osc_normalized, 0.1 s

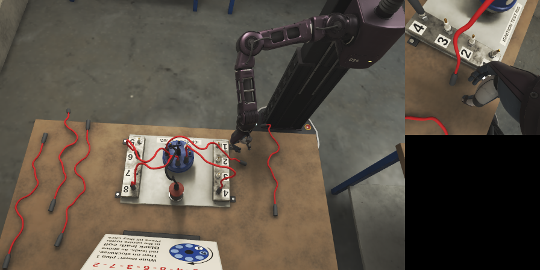R 403 -424 893, 26 57 -78, -8 -79 -60, 34, tips 13 16 105, 20 62 105, 5 62 106, -8 33 56, -18 33 50. Base. Camera 928 -689 2069, -44 7 -90, -2 100 8

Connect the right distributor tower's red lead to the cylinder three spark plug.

[0.003, 0.013, -0.005, 0.030, 0.067, -0.091, 0.17, 0.000, 0.000, 0.000, 0.000, 0.000, 0.000, 0.000, 0.000, 0.000, 0.000, 0.000, 0.000, 0.000, 0.000, 0.000, 0.000, 0.000, 0.000]
